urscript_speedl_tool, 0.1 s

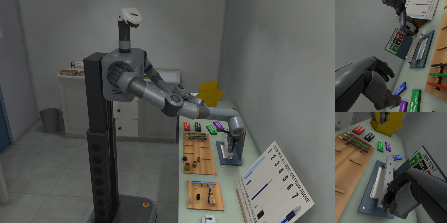R 390 802 1305, 0 100 0, 33 0 94, 31, tips 17 23 124, 26 71 125, 6 70 124, -13 40 67. L 263 747 1659, 53 85 7, -70 39 60, 45, tips 17 -16 123, 26 -78 124, 6 -78 124, -13 -40 67. Base. Camera 897, 2 41 91, 100 -4 0

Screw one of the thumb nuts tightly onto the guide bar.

speedl(in_tool([0.005, 0.000, 0.002, -0.03, 0.00, -0.30]), a=5) # right
rq_move(173) # right
set_thumb([0.000, 0.000, 0.000]) # right
set_index([0.000, 0.000, 0.000]) # right
set_middle([0.000, 0.000, 0.000]) # right
set_ring([0.000, 0.000, 0.000]) # right
speedl(in_tool([0.000, 0.000, 0.000, 0.00, 0.00, 0.00]), a=5) # left
rq_move(133) # left
set_thumb([0.000, 0.000, 0.000]) # left
set_index([0.000, 0.000, 0.000]) # left
set_middle([0.000, 0.000, 0.000]) # left
set_ring([0.000, 0.000, 0.000]) # left
set_base([0.000, 0.000, 0.00])
